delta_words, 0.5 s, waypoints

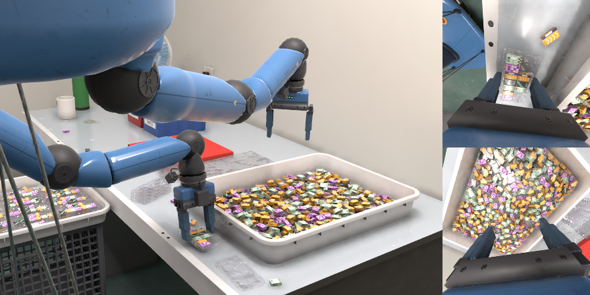R 192 413 1356, 0 100 0, -98 0 20, 94. L -49 617 1162, 10 98 -14, 83 0 55, 61. Camera 1410, 0 32 95, 100 -2 0

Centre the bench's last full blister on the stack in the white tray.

R right 0 L left 31 up 22 away 9 ccw 6 close 8
